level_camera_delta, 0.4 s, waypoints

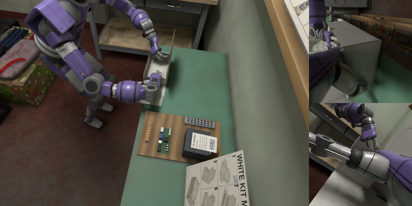R 47 928 815, 11 88 46, 17 -47 87, 89, tips 122 2 32, 20 104 124, 5 107 125, -12 107 121. L 110 878 994, 80 58 -11, 26 -18 95, 5, tips 17 -36 124, 21 -58 125, 4 -55 125, -12 -52 121. Base. Camera 1674, 4 81 58, 100 -5 0

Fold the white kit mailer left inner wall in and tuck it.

R498510500499500502485t500499499i501494502m500497501r500500500 L510499499498502497495t497495499i500504499m500502499r500500500 B500500500
